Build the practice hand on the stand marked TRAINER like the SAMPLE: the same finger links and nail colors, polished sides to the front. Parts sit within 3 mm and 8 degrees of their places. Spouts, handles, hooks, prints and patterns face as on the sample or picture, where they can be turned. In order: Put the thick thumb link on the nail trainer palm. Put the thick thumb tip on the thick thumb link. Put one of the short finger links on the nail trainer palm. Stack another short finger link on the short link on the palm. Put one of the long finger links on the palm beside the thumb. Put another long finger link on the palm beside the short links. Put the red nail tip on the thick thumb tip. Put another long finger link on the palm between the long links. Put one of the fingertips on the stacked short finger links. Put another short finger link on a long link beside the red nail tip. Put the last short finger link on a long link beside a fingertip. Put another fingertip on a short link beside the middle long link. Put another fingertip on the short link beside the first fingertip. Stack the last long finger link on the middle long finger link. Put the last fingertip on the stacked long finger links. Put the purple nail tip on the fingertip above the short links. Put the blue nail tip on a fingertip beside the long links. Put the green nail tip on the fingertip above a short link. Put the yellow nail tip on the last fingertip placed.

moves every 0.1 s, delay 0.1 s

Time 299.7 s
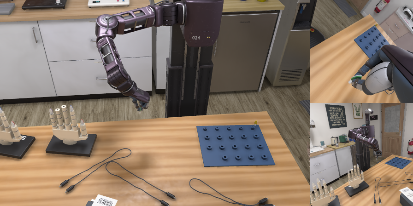C539 R483705491493600499598508518000t514531604i514544605m506537555r492535550l482534545e450641545

R458476483500523500500
R459478486500522500500
R461480489500522500500
R462482491500522500500
R463484493500523500500
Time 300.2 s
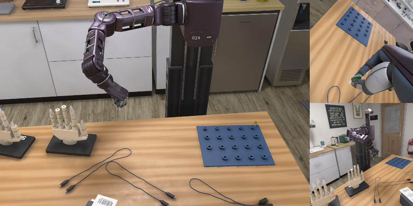C539 R464694484493600502598507481000t514531604i514544605m506537555r492535550l482534545e448638549

R465486495499522500500
R466487497499522500500
R467489499499522500500
R469490500500523500500
R469490500499523500500e496496510
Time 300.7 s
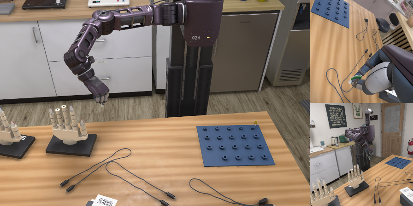C539 R447688482495600503585506448000t514531604i514544605m506537555r492535550l482534545e446638553

R470491501499523500500
R470491502499522500500
R471493503499522499500
R471493503499522499500
R471494503499523500500
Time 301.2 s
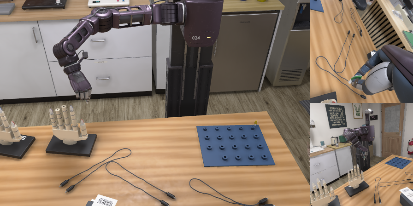C539 R432685482498600503561504421000t514531604i514544605m506537555r492535550l482534545e444637557

R471495503499523500500
R472496504499522500500
R473496504499522500500
R473497505499522500500
R473498505499523500500
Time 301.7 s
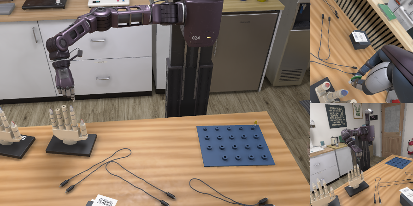C539 R419683483500600502529502404000t514531604i514544605m506537555r492535550l482534545e442638561

R473500505498523500500
R473502505498522501500
R476504505499520501500
R479506505499518501500
R487505504499512500500
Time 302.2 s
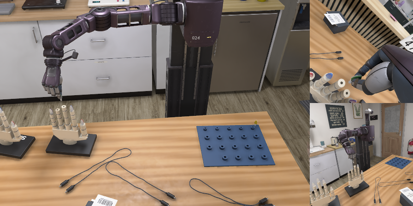C539 R406684485500600500494500400000t514531604i514544605m506537555r492535550l482534545e441639564

hold
hold
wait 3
R503499500
hold
hold
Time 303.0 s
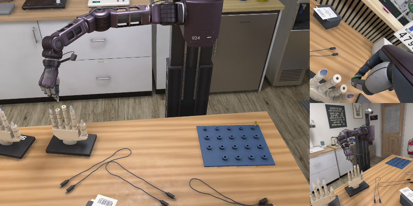C539 R403685486500600500486500401000t514531604i514544605m506537555r492535550l482534545e441640565

R503499501
hold
hold
R497504502500504500500
R493510503500507500500
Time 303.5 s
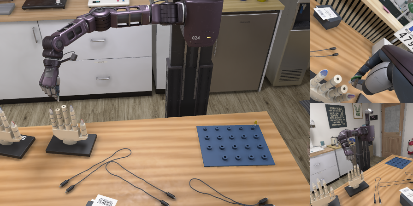C539 R403685486500600500486500401000t514531604i514544605m506537555r492535550l482534545e441640565

R493515503500507500500
R497515502
R500510501500502500500
hold
hold
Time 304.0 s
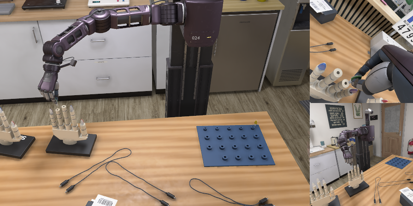C539 R401691486500600500479500402000t514531604i514544605m506537555r492535550l482534545e441641565

hold
R502502501498499501500
R502504501496498502500
R501506502495498502500
R501506502494498502500
R501507502495498502500t500505498
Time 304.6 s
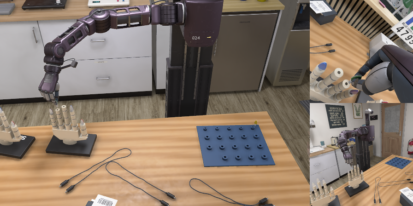C539 R401692486499600496480496402000t514531604i514544605m506537555r492535550l482534545e440642567

R502507500
R502506500
R502505500
R502504501
R502503501
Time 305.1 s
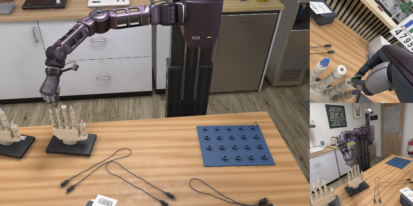C539 R400696486497600491482491402000t513531604i514544605m506537555r492535550l482534545e440644568

hold
R502500501
hold
hold
R502502501499500500500
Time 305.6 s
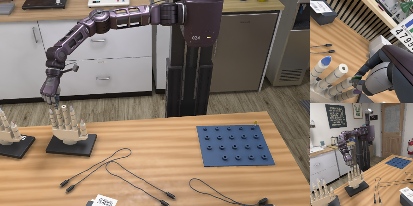C539 R400697486497600491482491402000t513531604i514544605m506537555r492535550l482534545e440644568

R502505501499499501500
R502506501
R502506501
R502506501
R502505501500499501500
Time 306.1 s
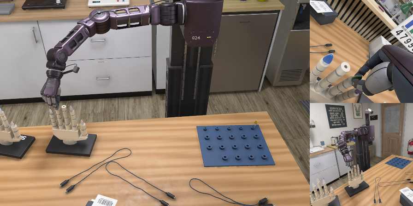C539 R401698486497599490483490402000t513531603i514544605m506537555r492535550l482534545e440644568

R502504501
hold
R501503500500500500500
hold
hold
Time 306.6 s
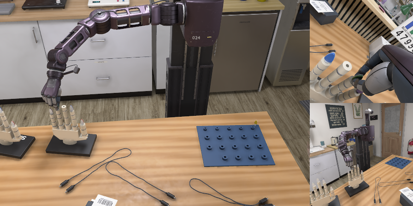C539 R401699486496599490484489402000t513532603i514544605m506537555r492535550l482534545e440645568

R501502501t501502500i500497499
R501500501t500501500i500499500
Rt500498500i500502500
R502498500t500496500i500504500
R503490501t500489500i499513499m500500502r500500501l500500501
R505480500t500489500i499513499m500499504r500500503
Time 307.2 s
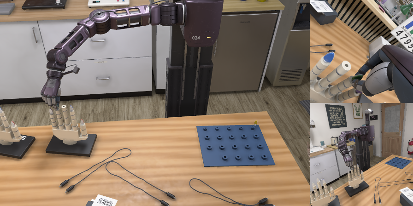C539 R400699486496599490484489402000t513530603i514546606m506537555r492535550l482534545e440645568

R514472500500497500500t500495501i499509500m500500502
R526471499501493500500m500500502r500500503l500500501
R542476499501488500500m499500504l500500501
R555484498502485500500r500500502l501498503
R562493498502483499500m500500502
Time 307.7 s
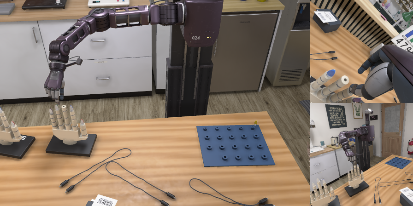C539 R408689486497599490491490401013t513522604i513558605m506537559r492535553l481534546e439644573

R565499497502482499500m500500501
R566504498502481499500t499499500r500499501l500500501
R567507498502481500500
R566510499502481500500
R566511500502482500500l500501501
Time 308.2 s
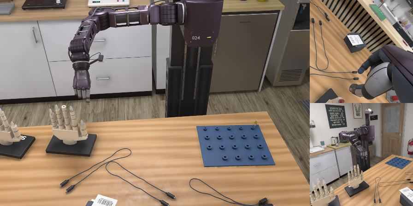C539 R437688485499600493520493402013t513522605i513558605m505536562r492534555l482532549e438645576

R566513501502481499500
R565513502502481500500
R565515503501481500500
R564515503501482500500
R564516505501482500500
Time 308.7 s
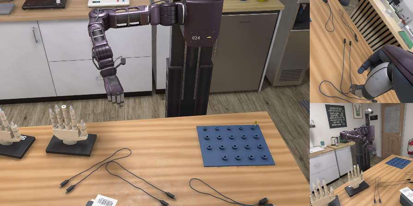C539 R467694485500600495548496412013t512521605i513558605m505536562r492534555l482533550e439644571

R563516507501482500500
R562517509501482500500
R562518510501482499500
R562519512501482500500
R562519514501482500500
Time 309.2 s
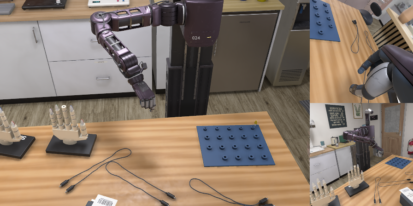C539 R496702488501600497571497429013t512521605i513558605m505536562r492534555l482533550e443644559

R561519515500482500500
R560519516500482500500
R560519516500483500500
R561519517500483499500
R561519517500482499500
